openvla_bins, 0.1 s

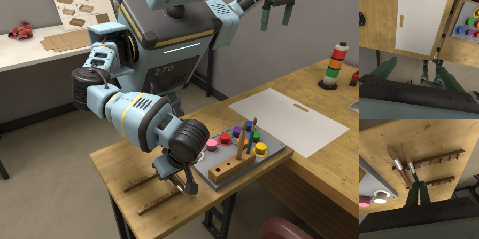R -32 155 732, -26 53 81, -82 32 -47, 7. L 354 -354 971, 0 80 59, -83 33 -45, 110. Base. Camera 610, 0 -80 -59

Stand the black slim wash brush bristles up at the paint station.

134 123 127 116 132 122 0 128 128 128 128 128 128 255 128 128 128
